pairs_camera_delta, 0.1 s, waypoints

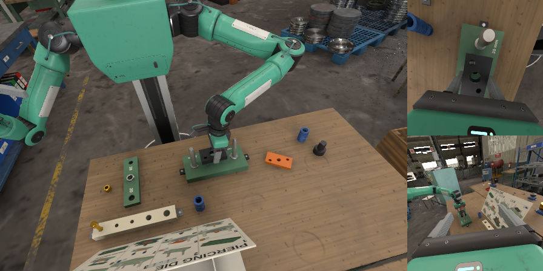R -470 -62 480, 98 19 -5, -17 73 -66, 110. L 39 67 770, -5 70 72, -22 -71 67, 56. Base. Camera 697, -8 -67 -74

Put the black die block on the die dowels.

R: position x=+0 y=+1 z=+0 | L: position x=+1 y=+18 z=+22 rotation rx=+0.4 ry=+0.0 rz=+0.0 grip=-10 | base forward=+0 left=+0 turn_left=+0.0
